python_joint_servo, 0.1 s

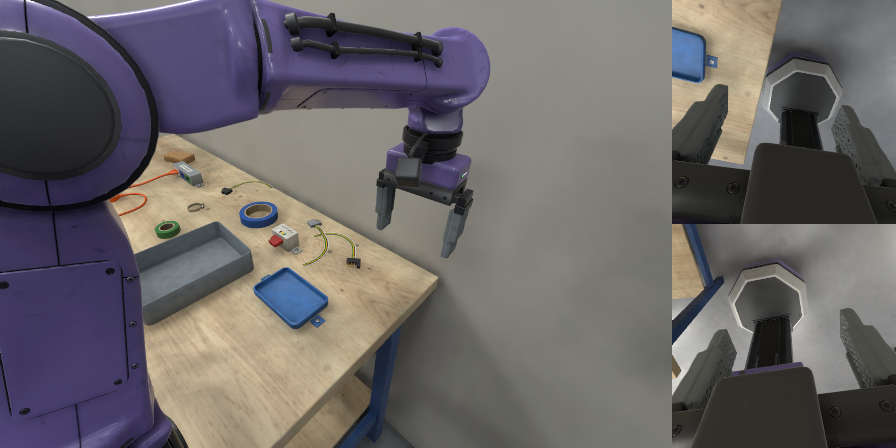R joints 151 41 69 99 89 132 -172, 392 -162 302, 0 0 -100, 0 -100 0, 94. L joints 169 8 15 89 20 -98 45, 480 198 253, 0 0 -100, 0 -100 0, 94. Torso joints 638. Base. Head 39 34. Camera 119 56 522, 64 52 -57, 63 -78 0
right.servo_j([2.627, 0.708, 1.210, 1.721, 1.546, 2.306, -3.010])
right.gripper.move(0.094)
left.servo_j([2.947, 0.135, 0.257, 1.559, 0.345, -1.717, 0.780])
left.gripper.move(0.094)
torso.move(0.638)
base.move(0.000, 0.000, 0.000)
head.move(0.680, 0.602)

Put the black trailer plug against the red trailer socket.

right.servo_j([2.625, 0.705, 1.210, 1.717, 1.546, 2.305, -3.011])
left.servo_j([2.909, 0.151, 0.222, 1.527, 0.324, -1.706, 0.765])
left.gripper.move(0.058)
head.move(0.678, 0.600)
